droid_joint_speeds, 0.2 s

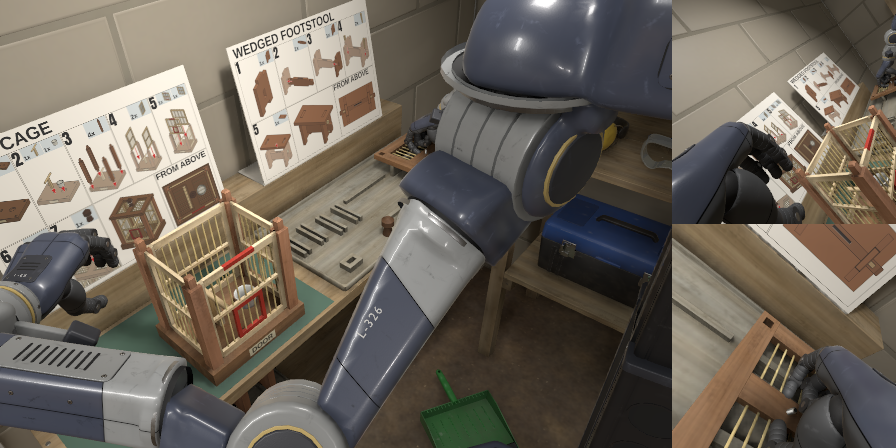R joints 81 69 -124 65 75 -16 10, 456 -505 42, -3 1 -100, 98 -18 -3, 13, tips 18 25 108, 19 63 109, 6 44 66, -10 40 59, -20 38 54. L joints 67 57 -53 57 114 -90 -82, 518 355 308, 26 -51 -82, -36 73 -57, 34, tips 15 -22 124, 21 -71 126, 4 -71 126, -13 -72 122, -28 -74 109. Torso joints 755. Base. Camera -2 604 751, 44 -66 -61, -85 -52 -5

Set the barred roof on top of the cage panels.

[0.00, 0.00, 0.00, 0.00, 0.00, 0.00, 0.00, 1.00, 0.000, -0.007, 0.005, -0.001, 0.009, 0.005, 0.000, 0.000, 0.000, 0.000, 0.000, 0.000, 0.000, 0.000, 0.000, 0.00, 0.00, 0.00, 0.00, 0.00, 0.00, 0.00, 0.64, 0.000, 0.000, 0.000, 0.000, 0.000, 0.000, 0.000, 0.000, 0.000, 0.000, 0.000, 0.000, 0.000, 0.000, 0.000, 0.000, 0.000, 0.000, 0.00]
